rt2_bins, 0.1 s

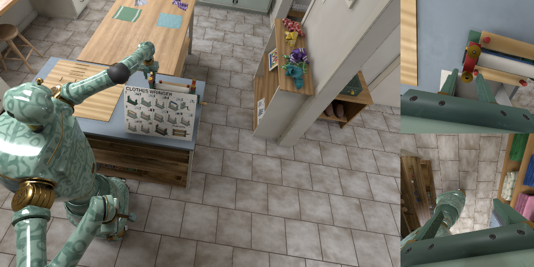R 341 -331 273, 0 0 -100, 0 -100 0, 110. L 461 526 209, 0 0 -100, 97 -23 0, 40. Base. Camera 561 -538 1219, 14 53 -84, 99 -12 9

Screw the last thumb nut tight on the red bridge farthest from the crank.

0 128 128 128 128 128 128 0 128 128 128 128 128 167 163 128 128 128
